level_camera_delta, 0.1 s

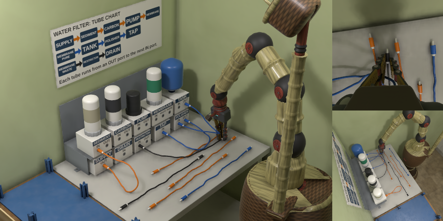R 286 1395 2149, 13 98 11, 65 0 -76, 12. Camera 1418, 0 50 87, 100 0 0

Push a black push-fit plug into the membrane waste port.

R502503499499500499488
